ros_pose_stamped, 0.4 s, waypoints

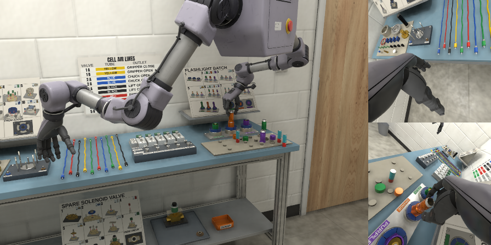R 349 -473 984, 1 -1 -100, 43 90 -1, 21, tips 14 22 124, 23 71 126, 5 44 74, -11 40 66, -27 38 59. L 491 451 1021, -37 -5 -93, -93 -7 37, 96, tips 15 12 123, 26 -105 124, 5 -106 125, -16 -106 122, -40 -102 103. Base. Camera -441 945 1402, 60 -75 -28, -79 -62 -3
right_pose: {position: {x: 0.3488, y: -0.4730, z: 0.9841}, orientation: {x: 0.218, y: 0.976, z: -0.004, w: 0.005}}
right_gripper: {position: 0.0206}
right_thumb: {thumb_x: 0.0145, thumb_y: 0.0218, thumb_z: 0.1243}
right_index: {index_x: 0.0226, index_y: 0.0712, index_z: 0.1255}
right_middle: {middle_x: 0.0050, middle_y: 0.0436, middle_z: 0.0738}
right_ring: {ring_x: -0.0113, ring_y: 0.0402, ring_z: 0.0656}
right_little: {little_x: -0.0271, little_y: 0.0379, little_z: 0.0593}
left_pose: {position: {x: 0.4911, y: 0.4506, z: 1.0211}, orientation: {x: 0.723, y: -0.665, z: -0.122, w: 0.144}}
left_gripper: {position: 0.0960}
left_thumb: {thumb_x: 0.0150, thumb_y: 0.0120, thumb_z: 0.1231}
left_index: {index_x: 0.0259, index_y: -0.1054, index_z: 0.1244}
left_middle: {middle_x: 0.0050, middle_y: -0.1062, middle_z: 0.1253}
left_ring: {ring_x: -0.0161, ring_y: -0.1063, ring_z: 0.1217}
left_little: {little_x: -0.0397, little_y: -0.1020, little_z: 0.1032}
base: {forward: 0.0000, left: 0.0000, turn_left: 0.000}

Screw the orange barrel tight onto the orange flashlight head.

right_pose: {position: {x: 0.3504, y: -0.4673, z: 0.9853}, orientation: {x: -0.163, y: 0.987, z: 0.001, w: 0.001}}
right_gripper: {position: 0.0210}
right_thumb: {thumb_x: 0.0145, thumb_y: 0.0216, thumb_z: 0.1243}
right_index: {index_x: 0.0223, index_y: 0.0717, index_z: 0.1255}
right_middle: {middle_x: 0.0050, middle_y: 0.0436, middle_z: 0.0739}
right_ring: {ring_x: -0.0115, ring_y: 0.0399, ring_z: 0.0655}
right_little: {little_x: -0.0274, little_y: 0.0378, little_z: 0.0581}
left_pose: {position: {x: 0.4916, y: 0.4510, z: 1.0214}, orientation: {x: 0.722, y: -0.666, z: -0.120, w: 0.142}}
base: {forward: 0.0000, left: 0.0001, turn_left: 0.000}
